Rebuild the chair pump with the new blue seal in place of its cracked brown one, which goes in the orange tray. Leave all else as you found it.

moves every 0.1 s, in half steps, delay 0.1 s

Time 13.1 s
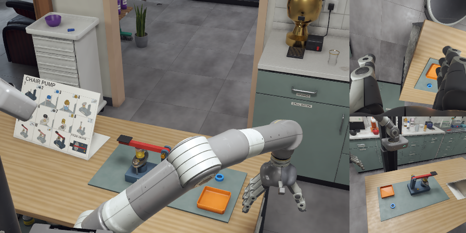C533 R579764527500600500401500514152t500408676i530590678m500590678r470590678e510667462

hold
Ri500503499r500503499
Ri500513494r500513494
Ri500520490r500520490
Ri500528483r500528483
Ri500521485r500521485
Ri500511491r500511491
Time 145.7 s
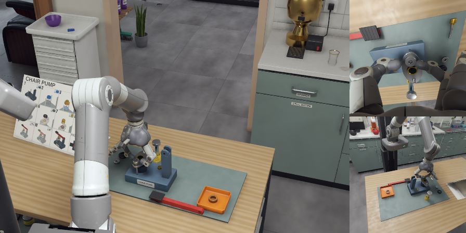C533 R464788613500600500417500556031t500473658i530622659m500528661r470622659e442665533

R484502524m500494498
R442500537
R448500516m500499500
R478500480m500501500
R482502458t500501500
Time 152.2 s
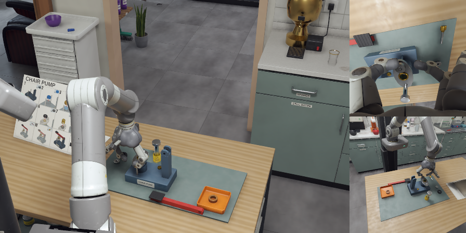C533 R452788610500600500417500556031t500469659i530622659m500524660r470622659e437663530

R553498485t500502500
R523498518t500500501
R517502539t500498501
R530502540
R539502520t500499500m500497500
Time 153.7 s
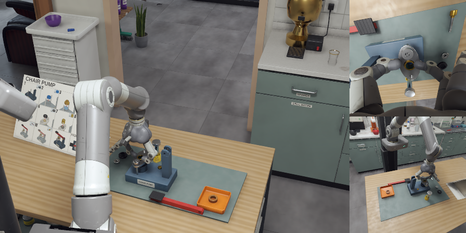C533 R462788617500600499416501555031t500472658i530622659m500526660r470622659e440668535

R463474535501470503500
R458494541499466502500
R452510546499464502500
R454514546501464503500
R454514544501464503500
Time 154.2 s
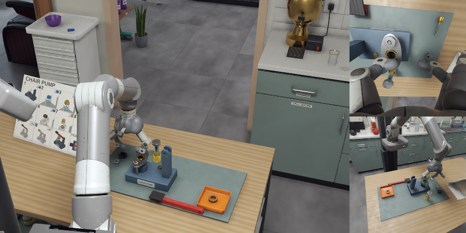C533 R450785628498600499404499527041t500467658i530622659m500532660r470622659e440674540

R454516544501464503500
R454528544503464503500
R455542543503464503500
R463566535501470503500
R472584528501478503500
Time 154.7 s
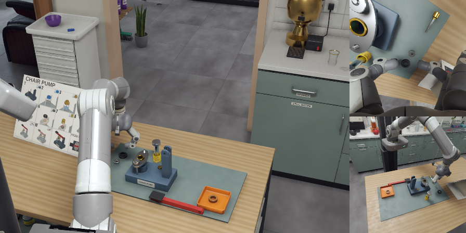C533 R438793640496600499400496493041t500467658i530622659m500532660r470622659e439687550

R485580516501488503500
R494560504
R501530498
hold
hold
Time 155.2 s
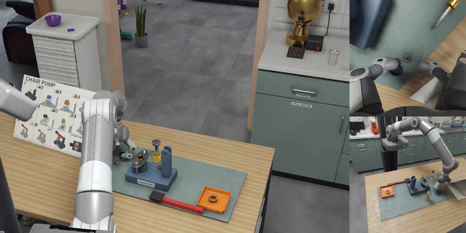C533 R435809642495600498401495485041t500467658i530622659m500532660r470622659e439695555

R500500500
R500504500t500507500i500503498m500496500r500503497
R500516500m500495500
R498528499m500495500
R498528499m500495500r500503497
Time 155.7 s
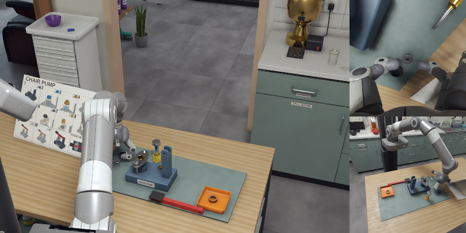C533 R435810642495600499401495485035t500471658i530623658m500529660r470622660e439696555

R500520500t500502500m500495500
Rt500502500m500495500
Rt500502500m500495500
Rt500503500m500495500
Rt500503500m500499500
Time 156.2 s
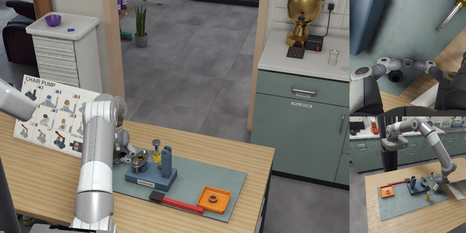C533 R435814642495600499401495485023t500475658i530625657m500521660r470621661e439698556

Rt500500499m500499499
R498504499t500501499i500496504m500496498r500501499
Ri500493506m500495498r500497502
R498500499t500502499i500493506m500495498r500495504
R498494499t500503499i500492506r500495504
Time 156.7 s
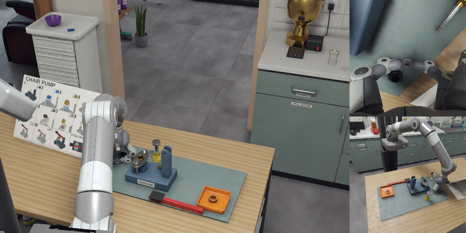C533 R435815642495600499401495485021t500475657i530619662m500520660r470615666e439698556

R500484500i500492506r500498502
R503464499i500492506r500499501e494478489
R505444498500502500500i500492505m500495498
R515426495500504500500i500494504r500499501
R529420488500508500500i500495503
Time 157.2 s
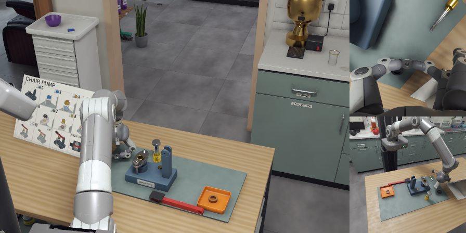C533 R436803642495600499401495487021t500475657i530607670m500519660r470611668e439691553

R547424480500512500500i500495503
R562434475500516500500
R571444472498520499500
R575452469498520499500
R577460468498520499500
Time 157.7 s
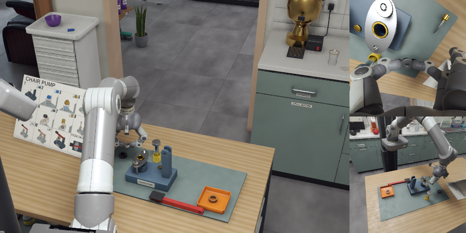C533 R453785635495600500400495502021t500475657i530603673m500519660r470611668e445678544

R575470469500520500500
R558498478500516500500
R536520486498510499500
R516520493
hold
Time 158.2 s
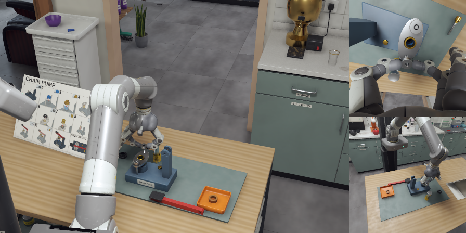C533 R466785629495600500401495515021t500475657i530603673m500519660r470611668e450675541

hold
hold
R497510503499500497500
R497518503500500496500
R499520502
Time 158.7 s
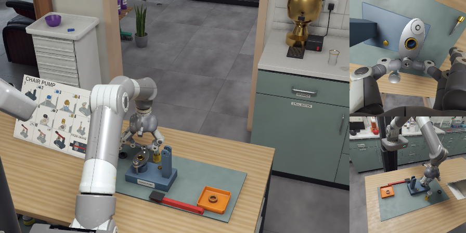C533 R466787630497600500401497515021t500475657i530603673m500519660r470611668e450676542

R500516500
hold
R500502500
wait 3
R500500500i500499500m500497499
R500498500t500501500m500499500
R500494500499500497500t500499500i500501500m500501500
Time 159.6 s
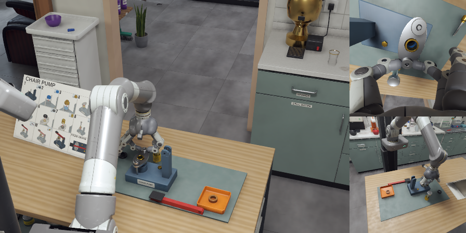C533 R466789630497600500401497515021t500475657i530602673m500519660r470611668e450676543

R501490498498500493500t500498500m500502500
R510492491t500497500m500502500e487492495
R518496488i500499500
R519500507t500499500
R519502527m500498499
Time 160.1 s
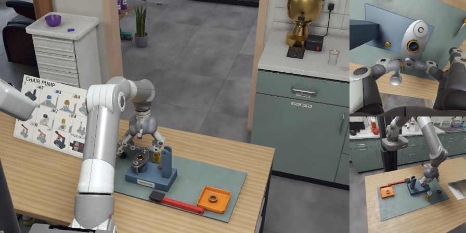C533 R468787629500600500401500515030t500473657i530602673m500526661r470611668e448676542

R526502532m500496498
R523504522m500495498
R480502513m500494497
R434500508m500496498
R447500492t500501500i500508496m500501500r500504497
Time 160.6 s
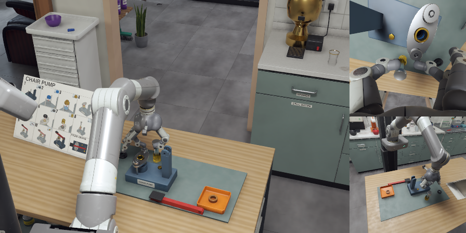C533 R470788634500600499401500515027t500472657i530602673m500522659r470611668e449680546

R489500474i500514491m500503501r500508493
R502502456i500513491r500508493
R487502445t500503499i500505496m500502501r500506495
R472500463t500504499i500508493
R474504479
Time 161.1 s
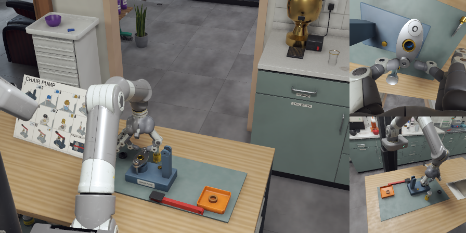C533 R464787628501600500401501515031t500470659i530613667m500524659r470619662e446674541

R518502488t500507497
R561500492i500504497
R553500508t500502499i500505496r500501499
R513502527t500499500i500505496r500503498
R499502540t500498501i500505496
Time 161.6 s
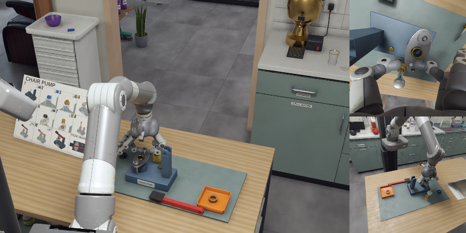C533 R469787625500600499401500514029t500475657i530617664m500527660r470621660e449674541

R509504547i500505496
R525504534i500504496m500496500
R522502520m500496499
R476500512i500503497m500495498e482508508
R432500508i500502498m500496498
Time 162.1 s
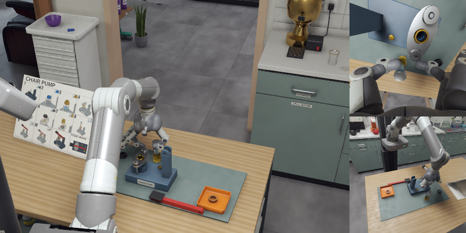C533 R472788634500600499401501515028t500473658i530618662m500525660r470623658e449681546

R446498494m500499500r500501499
R489498474m500501501
R501502455t500502499i500506494
R489502446
R472500463t500504499m500501500
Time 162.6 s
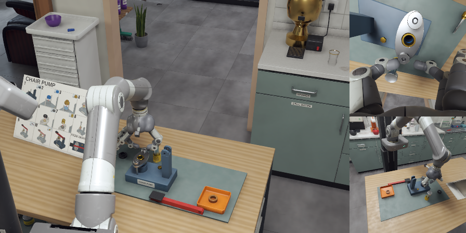C533 R465788631501600500401501514030t500470659i530617664m500524660r470624658e446676543

R474504479t500505498
R518502488t500507498
R563500493t500507498
R553500508t500502499
R511502526t500499500i500506494
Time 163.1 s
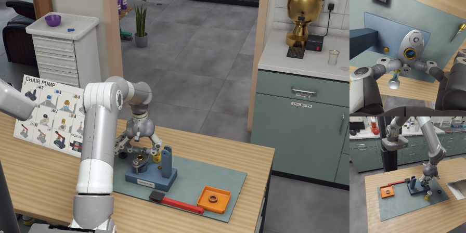C533 R469788624501600500401501515026t500475657i530618663m500525660r470624658e449673540

R499500540
R509502547
R525504534m500496499
R522502520
R476500512m500495499
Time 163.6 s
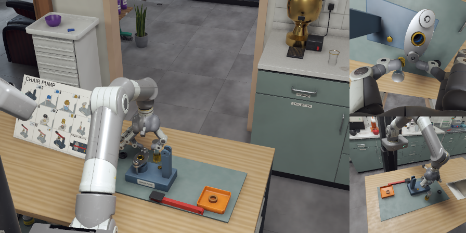C533 R471788633500600499401501515030t500474657i530618662m500527661r470624658e450679545

R432500510
R445500493m500499500
R489500474m500501500r500501499
R501502455t500501500e492470476
R490502442e489466472
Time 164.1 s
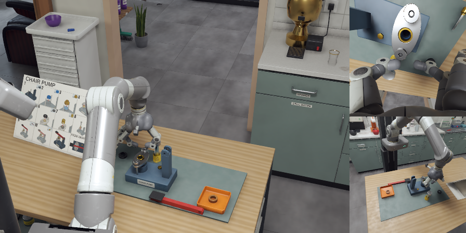C533 R464788634501600500401501514028t500472658i530619662m500523660r470624657e447678544

R470498460m500501500e485472477
R472504478t500504499
R518504488t500506498
R563500493t500506498
R553500508t500503499
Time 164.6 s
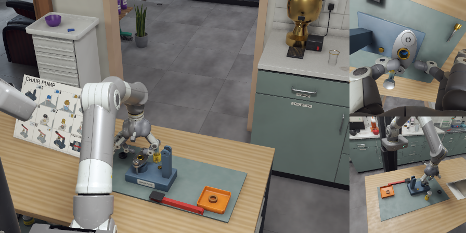C533 R463788625501600500401501515029t500472658i530619662m500524660r470625657e445672539

R514502525t500499500
R499500540
R509502547
R525502534m500496499
R527502519
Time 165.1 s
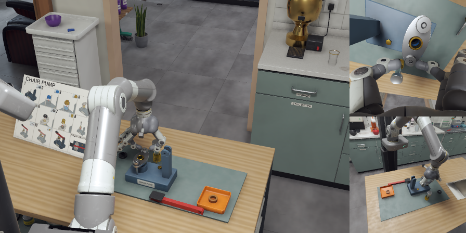C533 R469788632500600499401501514030t500473658i530619662m500527660r470625657e449678544

R496500511m500495499
R465500508
R466500504m500499500
Rm500501500
hold
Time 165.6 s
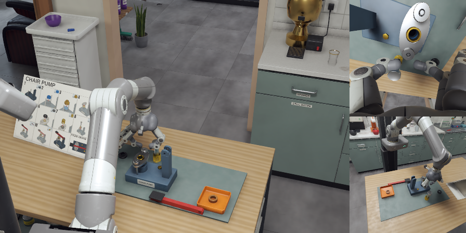C533 R467788635501600500401501515026t500473658i530619662m500523660r470625657e448681546

hold
R480498503m500501500
R465498501
R479498487
R501500470
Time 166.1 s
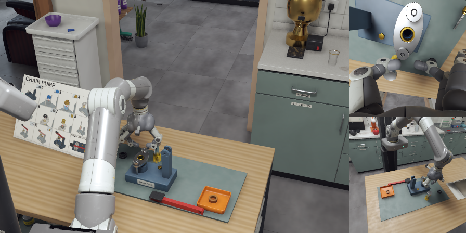C533 R463788635501600500401501514029t500472658i530619662m500524660r470625657e446679545

R501502455t500501500
R486502447t500503499
R472500463t500504499
R474504479t500505499
R518502488t500507498
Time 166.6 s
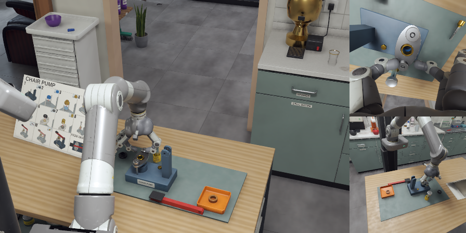C533 R463788626501600500401501515032t500469659i530619662m500524660r470625657e446673540

R563500493e523502501
R553502508t500502499
R511502526t500499500
R499500540
R512502546m500497500
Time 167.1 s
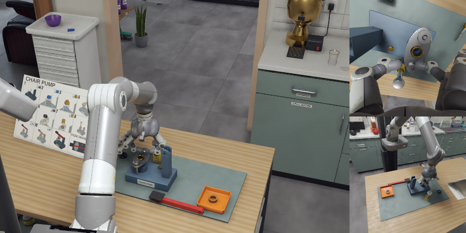C533 R468788627500600500401500514029t500475658i530619662m500527660r470625657e448676542

R525504534t500499500
R521502519m500496499
R478500513
R434500508m500496499
R447500492m500499500
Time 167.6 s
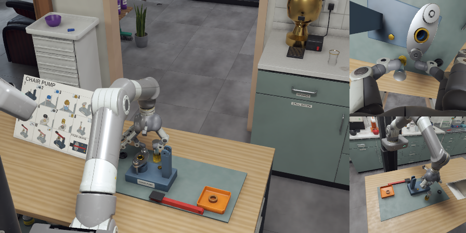C533 R470788634500600499401500515027t500474658i530619662m500524660r470625657e449681546

R489500474m500501500
R501502455
R487502445t500503499
R472498463
R474502479t500505498
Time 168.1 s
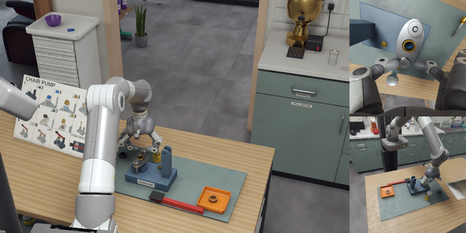C533 R464788628501600500401501515031t500470659i530619662m500524660r470625657e446674541

R518502488t500506498
R563502493t500506498
R553500508t500502499
R511500526t500499500
R499500540e495530524
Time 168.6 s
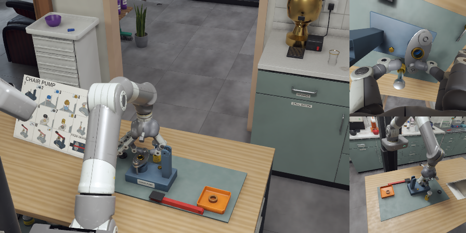C533 R469788625500600499401500514029t500475657i530619662m500527660r470625657e449674541

R509502547m500496499e500536528
R525502534e508530523
R524502520m500496499
R476502512m500495499
R432500508
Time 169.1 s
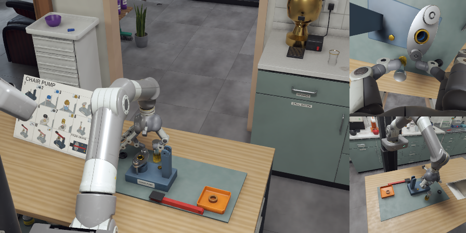C533 R472788634500600499401500515029t500474657i530619662m500526660r470625657e450681546

R447498492m500499500
R489498474m500501500
R501502455
R487502445
R472500463t500504499m500501500
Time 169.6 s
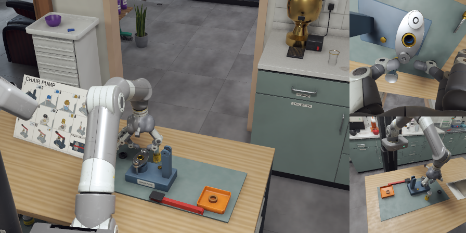C533 R465788629501600500401501514030t500470658i530619662m500524660r470625657e446674541

R474504479
R518502488t500506498
R563500493t500506498
R553500508t500502499
R513500527t500499500
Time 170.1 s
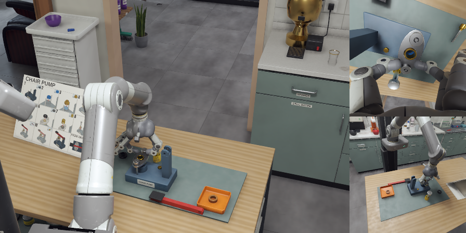C533 R467788624501600500401501515027t500474657i530619662m500524660r470625657e448672539

R498500542
R509502547m500496499
R524504531
R525502518m500496499
R496500511m500494499
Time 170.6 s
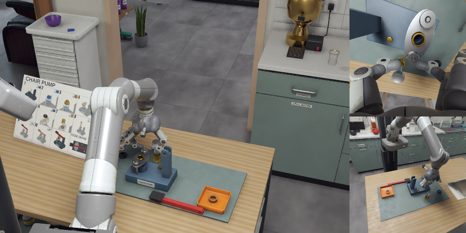C533 R471788633500600499401500515031t500474657i530619662m500528661r470625657e451681546

R467500508m500495499
R466500504
Rm500501500
Rm500502500
hold
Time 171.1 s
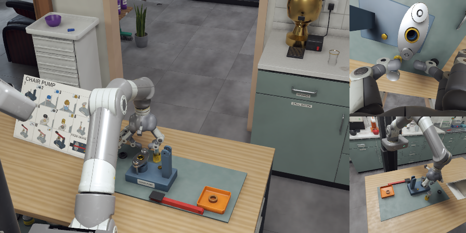C533 R467788635501600500401501515026t500473657i530619662m500523660r470625657e448681546

R496498500
R480498503
R470500501
R483500489e483488493
R500500472
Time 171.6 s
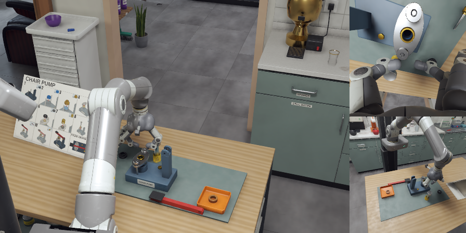C533 R464788635501600500401501515028t500473657i530619662m500524660r470625657e447680546

R500502457499502502500t500501500
R489502446
R474500462
R475504477t500504500
R517504485t500506498
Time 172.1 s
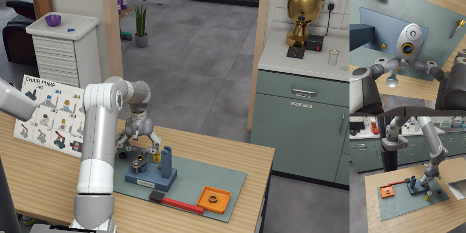C533 R462788626501600500401501515032t500469659i530619662m500524660r470625657e445672540

R559502491t500507498
R551500507t500503499
R513500527t500499500
R503500542
R512502546m500495498
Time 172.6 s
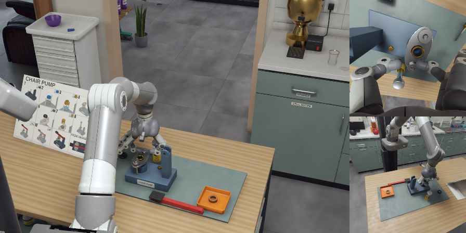C533 R468788628500600500401500514031t500474658i530619662m500528661r470625657e449676542

R526502532m500495499
R527502519m500494499
R493500512
R462500509m500496499
R466500504m500501500
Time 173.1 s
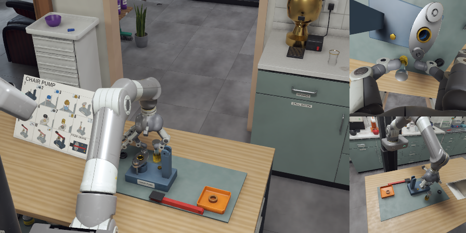C533 R472788634500600499401500515027t500473658i530619662m500523660r470625657e450681546

hold
hold
hold
hold
R497500501
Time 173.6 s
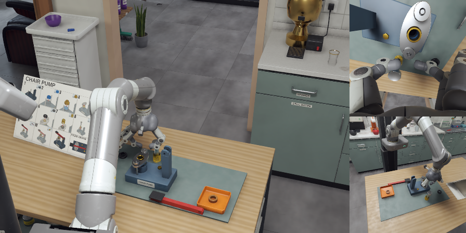C533 R467788635500600500401500515028t500473658i530619662m500524660r470625657e448680546

R498500499
R498500499
hold
hold
hold
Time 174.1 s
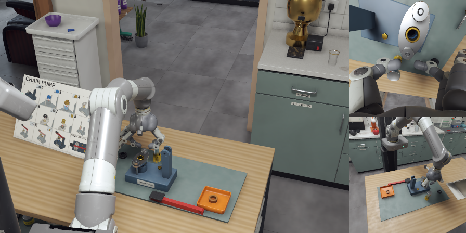C533 R467788635500600500401500515028t500473658i530619662m500524660r470625657e448680546

R480500501
R465500501500498500500
R479498487
R504498474500498500500
R516502465499494502500t500501500
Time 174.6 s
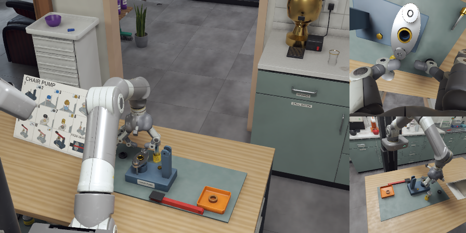C533 R463788635501600501401501513028t500473658i530619662m500524660r470625657e446679545

R518500466497488501500
R507498481500478500500
R506500496500470500500
R504500500500466500500e503500499
R503498499500466500500
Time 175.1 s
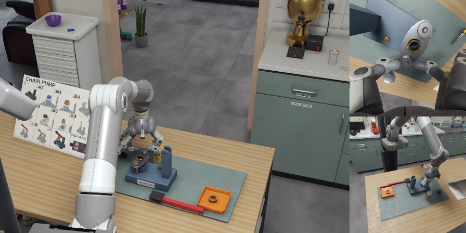C533 R466788629500600500401500490027t500473658i530619662m500524660r470625657e449675542

R498498499500466500500
R500498500500468500500
R503500499500480500500
hold
hold
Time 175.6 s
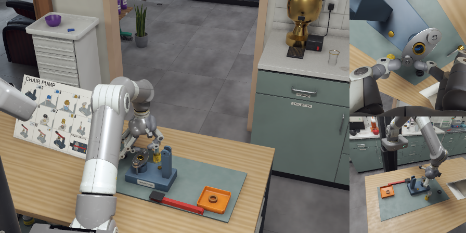C533 R466788629500600500405500468027t500473658i530619662m500524660r470625657e451675541

R498510499t500504500m500496500
R497516497t500505500m500495500
R498512499
R498504499t500499500m500499500
Rt500507496i500504496m500488494r500496503
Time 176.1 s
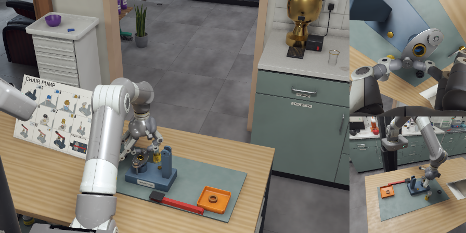C533 R466790629500600500405500468022t500476658i530619662m500521660r470625657e451676542

Rt500516491i500501499m500475485r500493506
Rt500522486i500497502m500468477r500493506
R498500499500502500500t500521487i500495504m500469479r500492506
R498498499500516500500t500522487i500495503m500468479r500492506
R497498501500530500500t500522488i500497502r500492506
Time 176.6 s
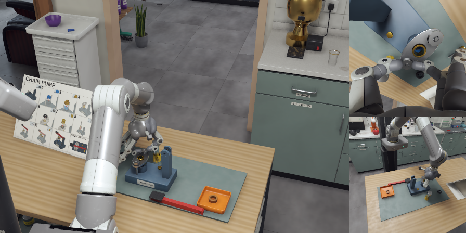C533 R466790629500600500405500470018t500477656i530611668m500518658r470616664e451676542

R497498501500538500500i500498501r500492505
R497498501500540500500r500492505
R497498501500538500500r500492505
R497498501501536498500i500504498r500492505
R498498499500522500500
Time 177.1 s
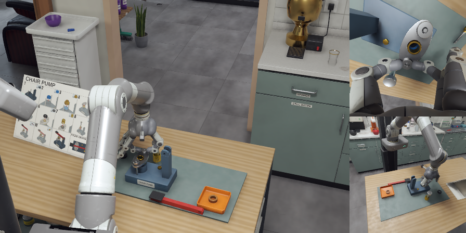C533 R466790629500600500400500508018t500477657i530604673m500518658r470603673e448676543

R498498499500508500500
hold
Ri500498501r500499500
R497498501500502500500
R497498501500516500500
